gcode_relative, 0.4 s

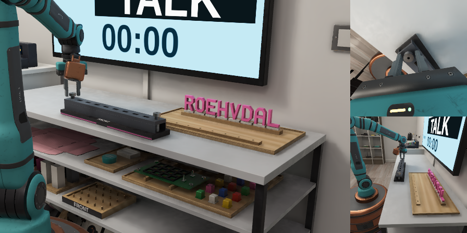R 307 422 82, 0 0 -100, 100 0 0, 34. Base. Camera 14 -1197 416, 40 88 -25, 91 -41 3

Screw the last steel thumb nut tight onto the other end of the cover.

G91 G1 X0.0 Y0.7 Z0.4 A0.0 B-0.3 C43.8 S34.2
